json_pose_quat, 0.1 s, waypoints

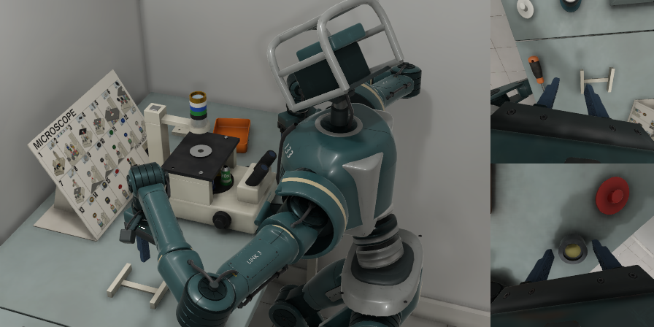R 230 -414 32, 0 -1 -100, -64 -77 1, 74. L 333 318 176, 1 0 -100, 95 -30 0, 48. Base. Camera -217 1270 1161, 28 -78 -56, -94 -33 -1
{"right": {"position": [0.230, -0.414, 0.032], "rotation": [0.007, 0.941, -0.339, 0.001], "gripper": 0.074}, "left": {"position": [0.333, 0.318, 0.176], "rotation": [0.001, 0.806, 0.591, 0.002], "gripper": 0.048}, "base": [0.000, 0.000, 0.000]}

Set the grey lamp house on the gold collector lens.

{"right": {"position": [0.230, -0.415, 0.026], "rotation": [0.010, 0.941, -0.339, -0.001]}, "left": {"rotation": [0.000, 0.803, 0.595, 0.002]}}
